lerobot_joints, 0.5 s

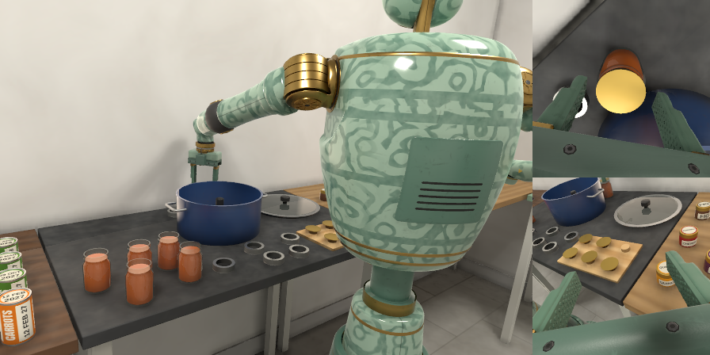R joints -28 59 7 114 147 -59 104, 325 -264 190, 34 89 -29, 93 -36 0, 90. L joints 65 41 -61 38 97 -95 2, 549 484 102, 1 1 -100, -35 -94 -2, 70. Torso joints 438. Base. Camera -808 419 479, 96 -11 -25, -10 -99 6
{"right_j1.pos": -28.4, "right_j2.pos": 58.7, "right_j3.pos": 7.2, "right_j4.pos": 114.3, "right_j5.pos": 147.1, "right_j6.pos": -58.5, "right_j7.pos": 103.8, "right_grip.pos": 82, "left_j1.pos": 65.3, "left_j2.pos": 40.7, "left_j3.pos": -61.5, "left_j4.pos": 38.3, "left_j5.pos": 97.4, "left_j6.pos": -94.6, "left_j7.pos": 2.1, "left_grip.pos": 64, "t1.pos": 438.0, "forward.pos": 0.0, "left.pos": 0.0, "turn_left.pos": 0.0}

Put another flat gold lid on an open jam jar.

{"right_j1.pos": -28.5, "right_j2.pos": 58.7, "right_j3.pos": 7.3, "right_j4.pos": 114.3, "right_j5.pos": 147.1, "right_j6.pos": -58.6, "right_j7.pos": 103.8, "right_grip.pos": 82, "left_j1.pos": 67.0, "left_j2.pos": 48.6, "left_j3.pos": -61.0, "left_j4.pos": 59.2, "left_j5.pos": 104.2, "left_j6.pos": -107.1, "left_j7.pos": 19.8, "left_grip.pos": 64, "t1.pos": 437.9, "forward.pos": 0.0, "left.pos": 0.0, "turn_left.pos": 0.0}
